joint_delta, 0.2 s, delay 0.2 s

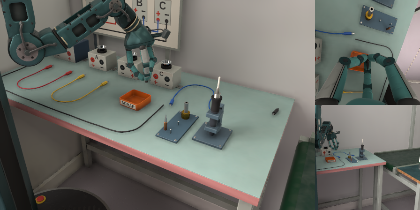R joints -17 -8 127 0 -77 153, 398 55 924, 17 -25 -95, -79 -62 2, 3, tips 0 -9 152, 8 5 152, -9 5 152. Torso joints 757. Camera 329 -806 1320, 11 86 -51, 99 -12 2

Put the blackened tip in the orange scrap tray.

R390449426399623610501t500513493i481491487m521488485
